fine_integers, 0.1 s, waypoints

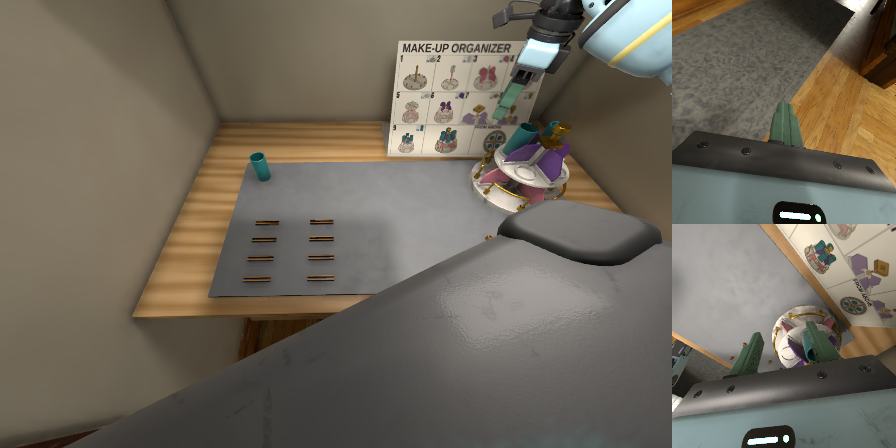R 472 -570 1025, 1 1 -100, 54 -84 0, 60. L -161 267 388, -82 0 -57, 0 100 0, 0. Base. Head -25 56. Camera 182 -30 1288, 51 -24 -83, -42 -91 0
47208,-56982,102516,-30067,-8875,-133,6023,-16116,26740,38844,-63,-21786,-3,0,0,0,0,-4366,9766

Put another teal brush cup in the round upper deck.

50995,-48506,99429,-29389,-10924,-75,6023,-16102,26748,38827,-66,-21789,-4,46,0,6,-1,-4366,9766
